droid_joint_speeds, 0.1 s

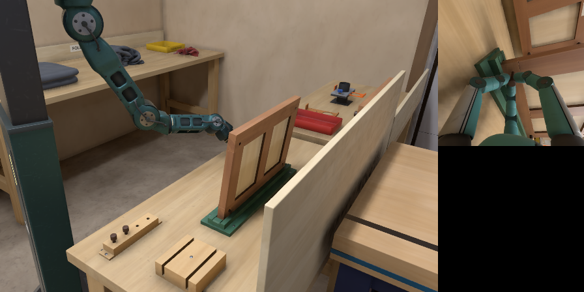R joints 12 22 61 -36 -38 105, 600 -278 829, 30 -94 -18, -63 -33 70, 9, tips 0 -11 151, 12 7 151, -11 6 152. Torso joints 657. Base. Camera -242 -1106 1422, 54 73 -43, 81 -58 3

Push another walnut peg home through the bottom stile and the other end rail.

[0.06, 0.05, -0.09, 0.03, 0.06, -0.05, 0.82, 0.000, 0.000, 0.000, 0.000, 0.000, 0.000, 0.000, 0.000, 0.000, 0.000, 0.000, 0.000, 0.00]
